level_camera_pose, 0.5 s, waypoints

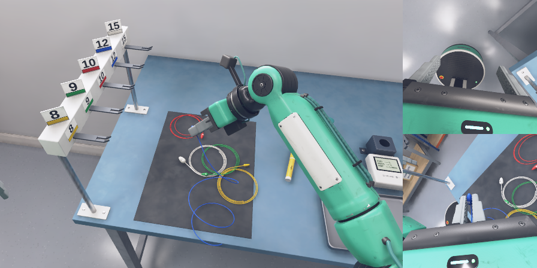R 1 499 435, -66 74 12, 58 41 70, 10. L -497 612 301, 0 100 0, 88 0 47, 110. Camera 733, 2 76 65, 100 -2 0
R500625359434574512558541570010 L376653325500600500588500547110

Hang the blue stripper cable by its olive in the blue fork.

R495613364413547514521508598000
